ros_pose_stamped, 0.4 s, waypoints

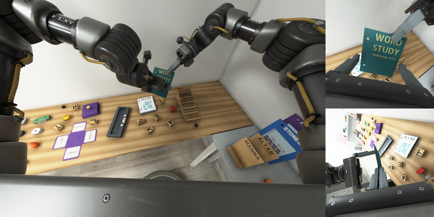R 579 -15 1092, -36 72 -60, 63 -29 -72, 2. L 528 36 1057, 63 -29 -72, -42 -91 0, 110. Base. Camera 125 2 1401, 60 2 -80, 3 -100 0
right_pose: {position: {x: 0.5786, y: -0.0151, z: 1.0923}, orientation: {x: -0.804, y: -0.393, z: 0.003, w: 0.447}}
right_gripper: {position: 0.0018}
left_pose: {position: {x: 0.5284, y: 0.0357, z: 1.0569}, orientation: {x: 0.905, y: -0.202, z: 0.366, w: 0.081}}
left_gripper: {position: 0.1100}
base: {forward: 0.0000, left: 0.0000, turn_left: 0.000}

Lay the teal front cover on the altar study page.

right_pose: {position: {x: 0.5785, y: -0.0149, z: 1.0925}, orientation: {x: -0.803, y: -0.393, z: 0.003, w: 0.447}}
right_gripper: {position: 0.0000}
left_pose: {position: {x: 0.5333, y: 0.0327, z: 1.0548}, orientation: {x: 0.905, y: -0.202, z: 0.366, w: 0.081}}
base: {forward: -0.0001, left: 0.0000, turn_left: 0.000}
